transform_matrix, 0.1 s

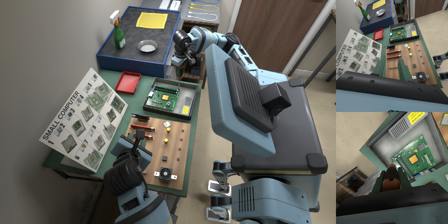R 456 -394 166, -1 -1 -100, 47 88 -1, 33. L 528 134 326, 16 -79 -59, -87 17 -47, 35. Base. Camera 365 417 911, 11 -57 -81, -98 -20 0
right matrix: -0.883 0.469 -0.013 0.456 0.469 0.883 -0.007 -0.394 0.008 -0.012 -1.000 0.166; gripper: 0.033
left matrix: -0.475 -0.866 0.157 0.528 -0.581 0.174 -0.795 0.134 0.661 -0.469 -0.586 0.326; gripper: 0.035
base: 0.000 0.000 0.000

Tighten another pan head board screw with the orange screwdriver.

right matrix: -0.882 0.472 -0.017 0.457 0.472 0.882 -0.006 -0.394 0.012 -0.013 -1.000 0.162; gripper: 0.000
left matrix: -0.474 -0.867 0.157 0.528 -0.581 0.174 -0.795 0.133 0.661 -0.468 -0.586 0.325
